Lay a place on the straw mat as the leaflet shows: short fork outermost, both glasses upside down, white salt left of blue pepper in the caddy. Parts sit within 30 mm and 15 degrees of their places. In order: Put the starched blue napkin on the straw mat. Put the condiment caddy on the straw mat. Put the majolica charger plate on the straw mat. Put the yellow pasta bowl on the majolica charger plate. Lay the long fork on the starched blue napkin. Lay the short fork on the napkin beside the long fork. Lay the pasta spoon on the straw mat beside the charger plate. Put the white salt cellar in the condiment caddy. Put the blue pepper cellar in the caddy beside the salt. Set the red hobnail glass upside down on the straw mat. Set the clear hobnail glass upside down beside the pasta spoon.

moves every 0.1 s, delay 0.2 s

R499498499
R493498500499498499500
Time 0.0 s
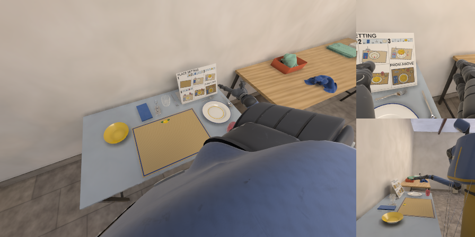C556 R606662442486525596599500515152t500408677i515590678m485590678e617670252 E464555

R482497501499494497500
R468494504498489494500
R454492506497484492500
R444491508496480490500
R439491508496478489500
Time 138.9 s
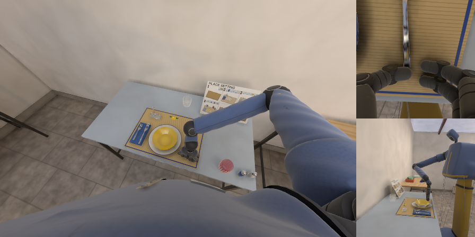C556 R519728315500600500596500470012t500482658i515517660m485517660e615604347 E504555

hold
hold
hold
R499497498
R499493498
R499486499
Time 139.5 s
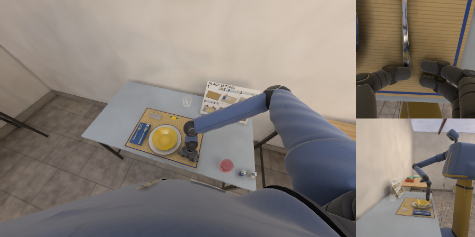C556 R519728314500600500596500470013t500482659i515517660m485517660e615604347 E504555

R499480499
R499476499
R499476500
R499479499
R499484499
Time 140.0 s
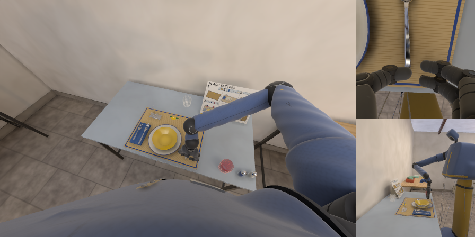C556 R519718314500600500596500470013t500482659i515517660m485517660e615598350 E504555

R499491499
hold
hold
R499494499e500489504
R499489499e497479509
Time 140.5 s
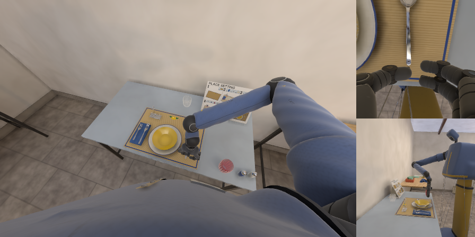C556 R519714314500600500596500470013t500482659i515517660m485517660e614595351 E504555

R498486500e497478509
R499488499e498481507
R500492499e500488503
Re503495500
R499499499
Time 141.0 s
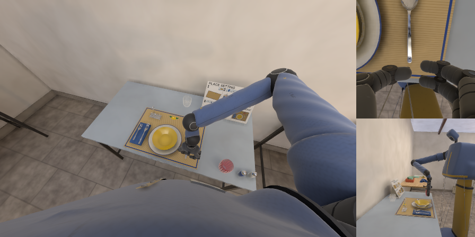C556 R519709314500600500596500470013t500482659i515517660m485517660e611586355 E504555

hold
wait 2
Rt500497503i500503503m500503503
Rt500482514i500518513m500518513
Rt500459520i500544520m500544520
Rt500442514i500559514m500559514
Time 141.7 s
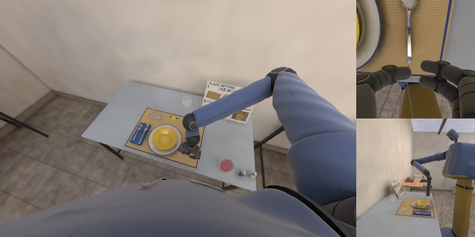C556 R519709314500600500596500470024t500476665i515523666m485523666e611586355 E504555

Rt500448503i500552503m500552503
hold
Rt500486497i500513497m500513497
Rt500495499
hold
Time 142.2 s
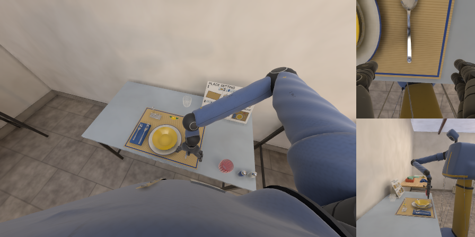C556 R519709314500600500596500470152t500410677i515588678m485589679e611586355 E504555

Ri500501500
R500496500501501501500t500509500i500491500m500492500
R502491503503502504500t500512500i500487500m500488500
R506484506507505508500t500510500i500489500m500489500
R510477508510507512500t500508499i500489499m500489499
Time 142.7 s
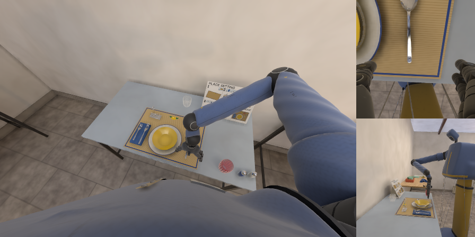C556 R520707315496600503595504468138t500418677i515579678m485580679e614586354 E504555

R512474508511508513500t500507500i500488500m500489500e566490465
R514476506509508512500t500506500i500488500m500489500e566489461
R514479505507507512500t500506500i500488500m500488500e567492451
R514481504507507511500t500507499i500488500m500489500
R516483502506507511500t500508499i500488500m500488500
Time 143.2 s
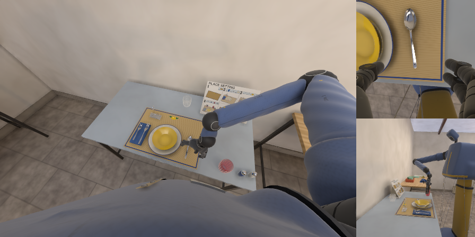C556 R525696320479596519587527459113t500428677i515563678m485564678e642581338 E504555

R518485499504506510500t500509500i500488500m500488500
R520485499503506510500t500509500i500488500m500488500
R519486498502506510500t500510500i500488500m500488500
R522487497501506511500t500510500i500489500m500488500
R525488495500506511500t500509500i500495500m500495500
